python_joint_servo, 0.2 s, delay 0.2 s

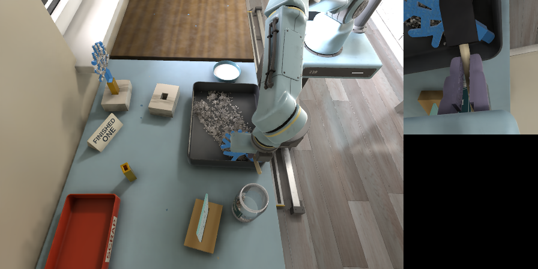R joints 53 64 48 65 -71 87 -30, 605 -347 73, -6 1 -100, 4 100 0, 9. Torso joints 485. Base. Camera 865 -498 614, -51 0 -86, -2 100 1
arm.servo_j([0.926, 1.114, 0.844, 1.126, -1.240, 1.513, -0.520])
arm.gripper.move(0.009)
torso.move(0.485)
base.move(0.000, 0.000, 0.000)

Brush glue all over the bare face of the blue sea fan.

arm.servo_j([1.021, 1.015, 0.894, 1.263, -1.252, 1.551, -0.620])
arm.gripper.move(0.000)
